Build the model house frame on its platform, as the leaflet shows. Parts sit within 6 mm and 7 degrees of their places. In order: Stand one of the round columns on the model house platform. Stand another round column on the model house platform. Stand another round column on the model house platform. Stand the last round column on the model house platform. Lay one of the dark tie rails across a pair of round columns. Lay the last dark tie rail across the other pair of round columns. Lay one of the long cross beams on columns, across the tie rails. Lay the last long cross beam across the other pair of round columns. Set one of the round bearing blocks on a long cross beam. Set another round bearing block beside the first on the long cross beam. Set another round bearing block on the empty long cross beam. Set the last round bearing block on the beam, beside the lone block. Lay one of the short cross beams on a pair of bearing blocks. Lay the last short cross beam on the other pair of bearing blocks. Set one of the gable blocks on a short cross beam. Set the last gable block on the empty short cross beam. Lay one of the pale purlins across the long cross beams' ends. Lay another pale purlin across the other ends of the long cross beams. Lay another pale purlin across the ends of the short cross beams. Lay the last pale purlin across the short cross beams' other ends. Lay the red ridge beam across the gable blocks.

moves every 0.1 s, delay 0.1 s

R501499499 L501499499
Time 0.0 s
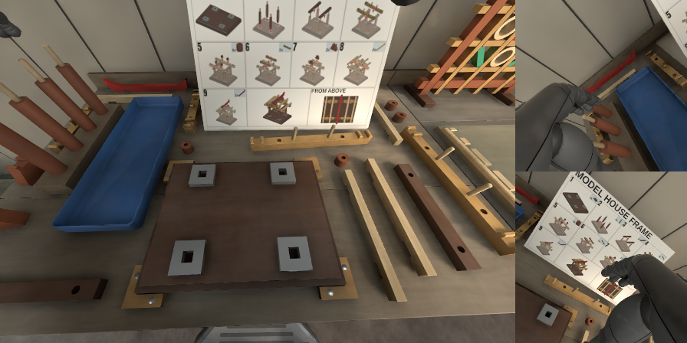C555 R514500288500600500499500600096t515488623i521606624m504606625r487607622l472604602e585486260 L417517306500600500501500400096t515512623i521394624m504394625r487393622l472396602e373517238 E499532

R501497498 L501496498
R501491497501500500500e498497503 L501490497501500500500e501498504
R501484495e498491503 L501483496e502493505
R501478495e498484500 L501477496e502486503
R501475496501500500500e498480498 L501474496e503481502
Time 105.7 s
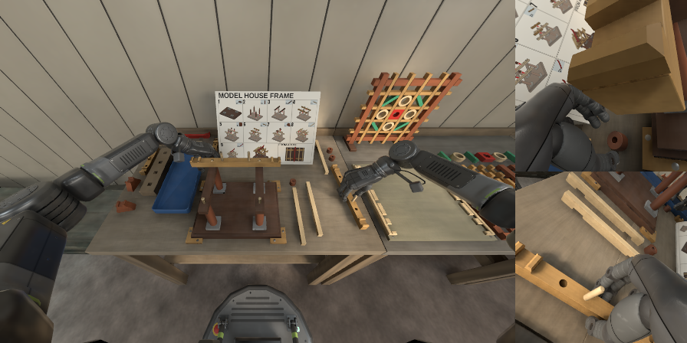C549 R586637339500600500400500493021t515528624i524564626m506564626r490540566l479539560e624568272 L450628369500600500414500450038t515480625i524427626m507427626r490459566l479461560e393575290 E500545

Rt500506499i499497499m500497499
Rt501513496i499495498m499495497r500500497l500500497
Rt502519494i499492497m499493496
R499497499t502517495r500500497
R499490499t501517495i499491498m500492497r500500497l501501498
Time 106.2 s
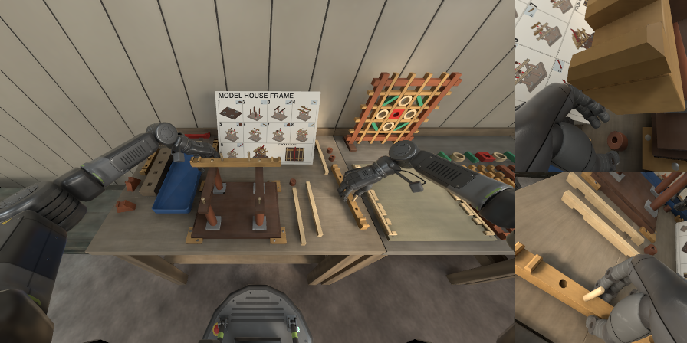C549 R586637339500600500400500493017t515530624i524562625m506562625r490540564l479539557e624568272 L450628369500600500414500450038t515480625i524427626m507427626r490459566l479461560e393575290 E500545

R497482499501501500500l501501498
R489476496501504500500r500500497l501501498
R479473493500508500500i498491497r500500497l500500498
R467469489500512500500e509485489
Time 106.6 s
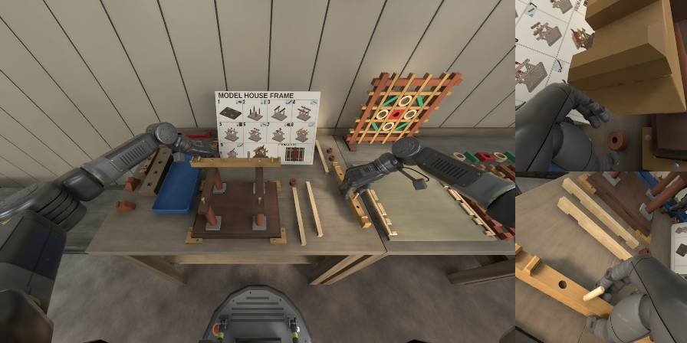C549 R585632338500600501400500495017t515530624i524562626m506563625r490540561l479540555e625566270 L450628369500600500414500450038t515480625i524427626m507427626r490459566l479461560e393575290 E500545

R460466488500516500500r500501497l500500498
R455464486500518500500
R456465486500519500500
R457467486500520501500t502517495r499501499l500501499
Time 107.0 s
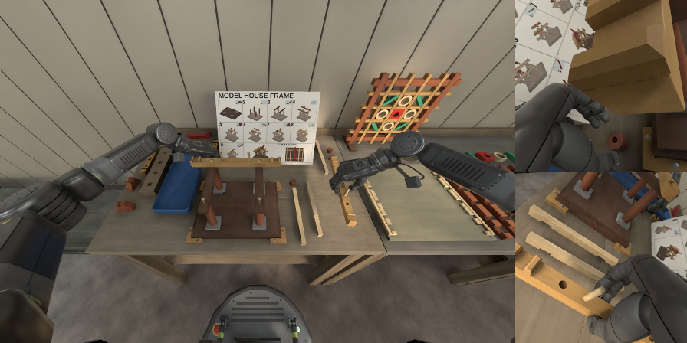C549 R571619334501600500401501514017t515530624i523562626m506562625r490541557l479541552e629560266 L450628369500600500414500450038t515480625i524427626m507427626r490459566l479461560e393575290 E500545

R460469487500521501500
R461470487500521501500
R462470487500520500500r500501499
R462472487500520501500e494488512
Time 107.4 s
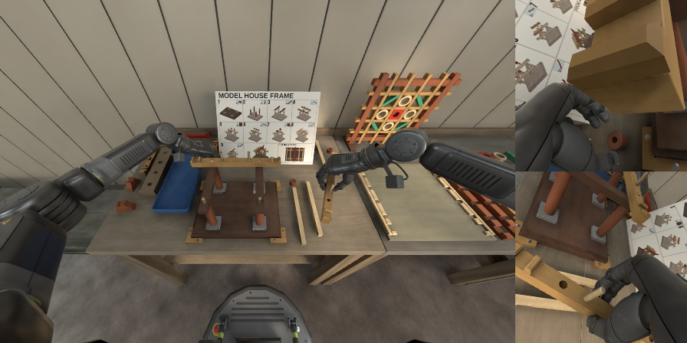C549 R555607330500600501408500540017t515530624i523562626m506562625r490542557l478541552e630556264 L450628369500600500414500450038t515480625i524427626m507427626r490459566l479461560e394575290 E500545

R463473487500521501500
R463473487500521501500
R464474487500521500500
R463474488500520500500
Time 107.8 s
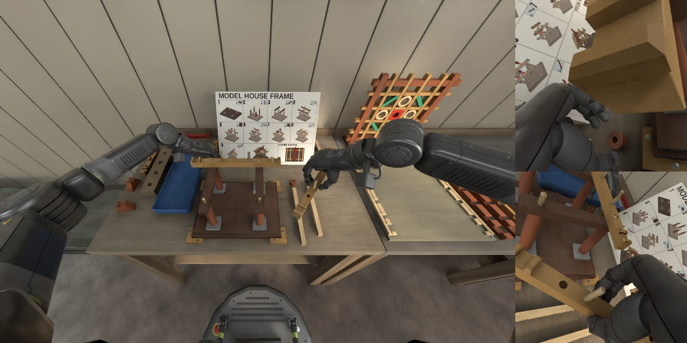C549 R541597325500600501423500563017t515530624i523562626m506562625r490542556l478542551e627552270 L450628369500600500414500450038t515480625i524427626m507427626r490459566l479461560e394575290 E500545

R462474488500520500500
R460476488500520501500e466483541
R458479488500521501500e458480544
R456484489499521500500e449479546
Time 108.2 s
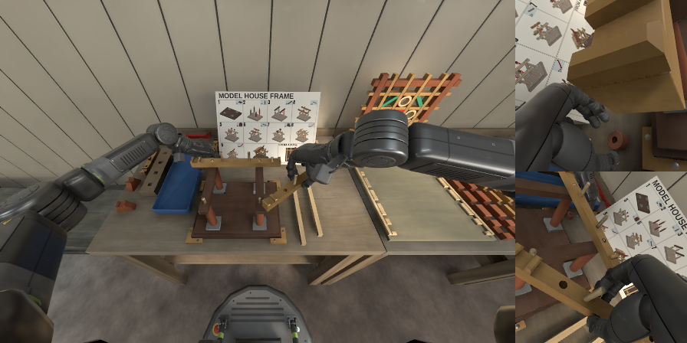C549 R526588320500600501442499582017t515530624i523562626m506562625r490542556l478542551e617547284 L450628369500600500414500450038t515480625i524427626m507427626r490459566l479461560e394575290 E500545

R454488489499520500500e439479544
R451492489500520500500
R448494488500521500500
R445497488500520500500
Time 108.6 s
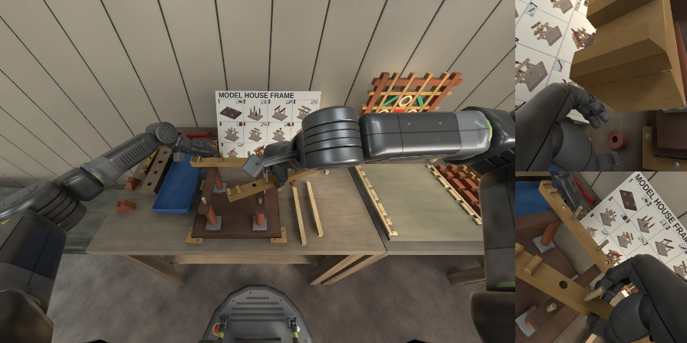C549 R508583316500600500467500594017t515530624i523562626m506562625r490542556l478542551e596539301 L450628369500600500414500450038t515480625i524427626m507427626r490459566l479461560e394575290 E500545

R444499488500519500500e418479519
R448502488501516500500e426475509
R455504489501513501500e437474500
R470508492500509501500e457483497
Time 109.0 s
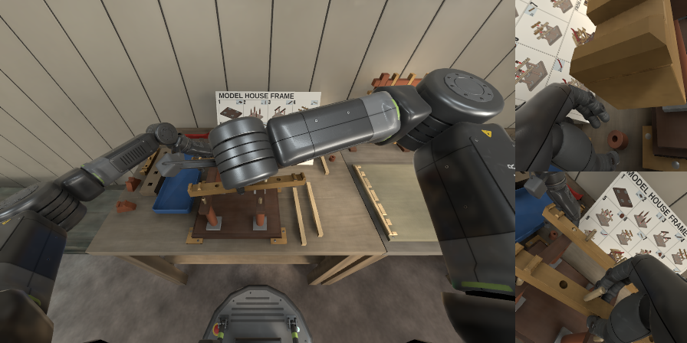C549 R487583312501600500492500600017t515530624i523562626m506562625r490542556l478542551e565532309 L450628369500600500414500450038t515480625i524427626m507427626r490459566l479461560e394575290 E500545

R485510496500505501500t503517495r500501500l500500499e478492498
R496508498
hold
hold
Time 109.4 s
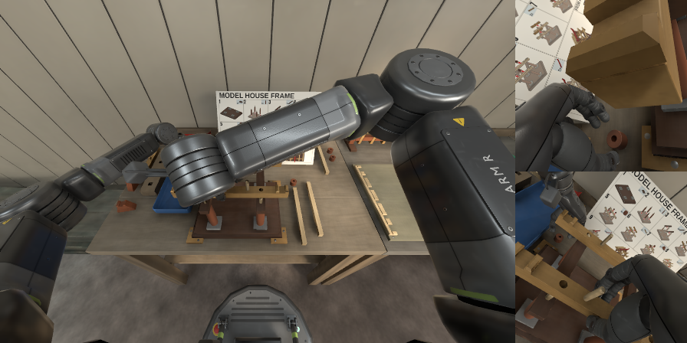C549 R479586310500600501500499600017t515530624i523562626m506562625r490543556l478542551e553527309 L451628369500600500414500450038t515480625i524427626m507427626r490459566l479461560e395575290 E500545

hold
hold
hold
R502499499
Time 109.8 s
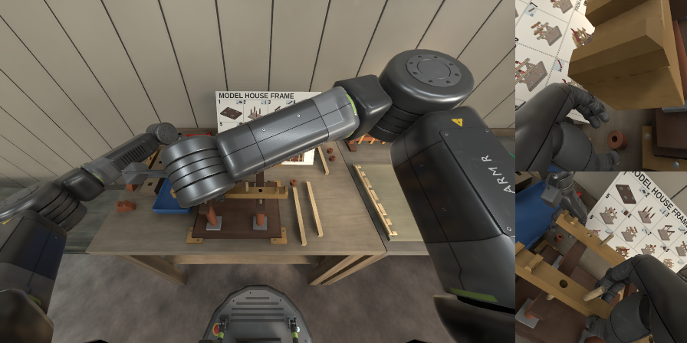C549 R478586310500600501500499600017t515530624i523562626m506562625r490543556l478542551e553527309 L450628369500600500414500450038t515480625i524427626m507427626r490459566l479461560e394575290 E500545

R503499499
hold
hold
hold
